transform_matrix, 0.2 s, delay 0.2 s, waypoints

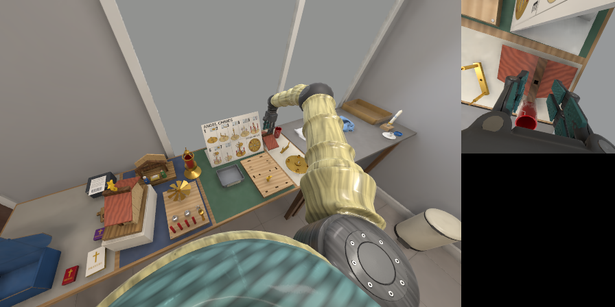R 815 -787 95, 0 0 -100, 100 -9 0, 46. Base. Camera 120 -46 824, 60 -35 -72, -50 -86 0
matrix: 0.094 0.996 -0.003 0.815 0.996 -0.094 0.003 -0.787 0.003 -0.003 -1.000 0.095; gripper: 0.046
base: 0.000 0.000 0.000

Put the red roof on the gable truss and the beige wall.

matrix: 0.104 0.995 0.005 0.813 0.995 -0.104 0.001 -0.785 0.001 0.005 -1.000 0.091
